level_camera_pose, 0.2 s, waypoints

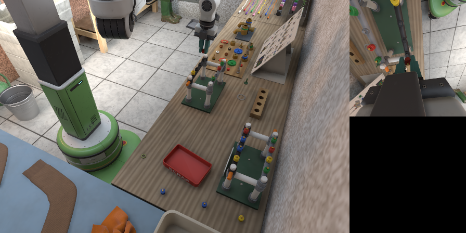R 147 623 1015, -1 100 -1, -90 0 44, 17. Base. Camera 837, 1 74 68, 100 -1 0
R537656504499600499410500544017 B500500500

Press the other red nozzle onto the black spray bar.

R537657504499600500410500543000
